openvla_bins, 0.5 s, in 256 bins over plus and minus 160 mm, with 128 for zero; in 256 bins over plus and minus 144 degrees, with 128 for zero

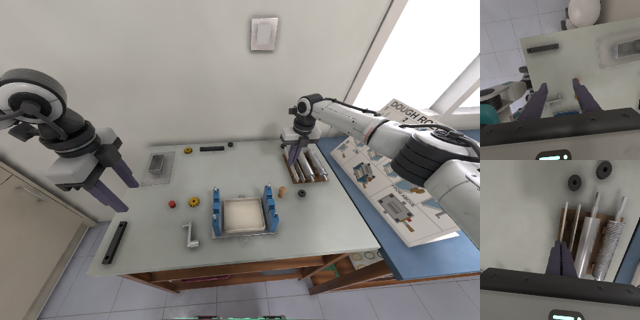R 218 9 683, 0 69 72, 100 -6 6, 2. L -291 91 411, 0 70 72, -7 -72 69, 60. Base. Head 0 46. Camera 535, 0 -70 -72

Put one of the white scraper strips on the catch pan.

105 96 56 128 117 116 0 128 128 128 128 128 128 119 128 128 128 128 128
